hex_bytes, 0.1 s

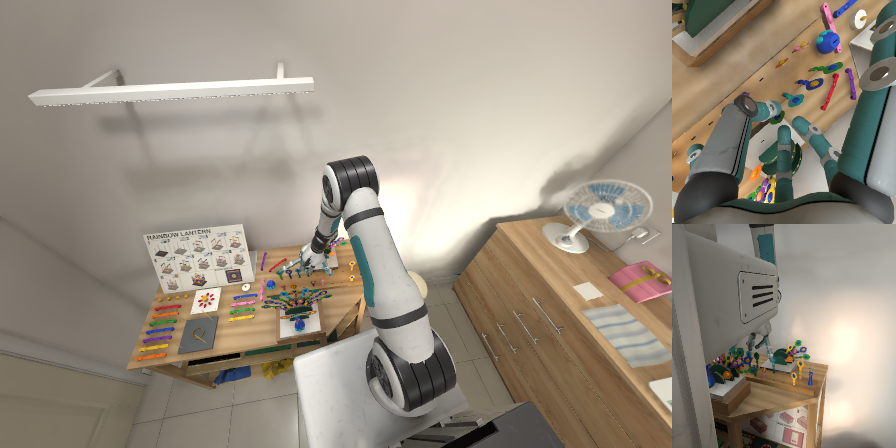R -134 887 545, -40 92 -2, -16 -5 99, 22, tips 0 -19 147, 113 -37 129, 11 15 147, -11 16 147, -113 -37 129. Base. Camera 1037, 0 74 67, 100 0 0

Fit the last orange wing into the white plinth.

83F77E8E28007E680ADC5800800800800800800800800800800800800800800800800800800
